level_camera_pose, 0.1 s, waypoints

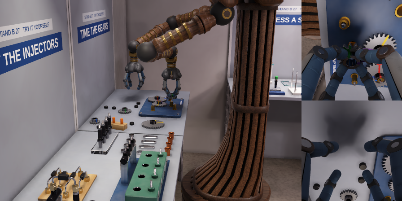R -119 634 2474, 0 100 0, 60 0 -80, 80, tips 0 -50 179, 49 0 179, 0 50 179, -50 0 179. L 136 635 2275, 2 100 4, -74 5 -67, 30, tips 0 24 178, 25 0 178, 1 -26 179, -25 0 179. Base. Camera 742, 0 29 96, 100 0 0
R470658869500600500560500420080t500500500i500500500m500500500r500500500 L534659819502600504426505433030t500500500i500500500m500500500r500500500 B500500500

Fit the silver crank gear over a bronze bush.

R470658869500600499560500420080t500501500m500499500 L534658819503600504426505433015t500480489i471499482m500534479r533498480
